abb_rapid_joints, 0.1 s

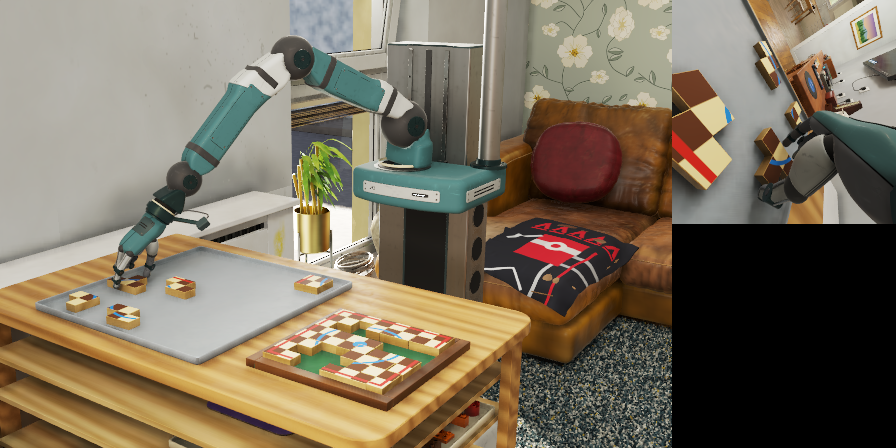R joints 25 54 84 0 -31, 680 -290 27, -1 -33 -94, 100 -1 0, 44, tips 15 6 124, 15 87 125, 6 44 74. Torso joints 561. Base. Camera 1786 1024 610, -79 -56 -27, -58 82 0
MoveAbsJ [24.7,54.4,84.5,0.1,-30.6], vmax, fine, tool0;
g_MoveTo 44.2;
Set_thumb [15.1,6.1,124.0];
Set_index [15.4,86.8,125.1];
Set_middle [6.5,43.7,74.1];
Set_torso [560.9];
Set_base [0.0,0.0,0.0];

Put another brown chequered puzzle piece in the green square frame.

MoveAbsJ [24.7,54.5,84.5,0.0,-30.6], vmax, fine, tool0;
g_MoveTo 41.9;
Set_thumb [15.1,9.1,124.0];
Set_index [15.4,83.9,125.1];
Set_middle [6.5,43.7,74.3];
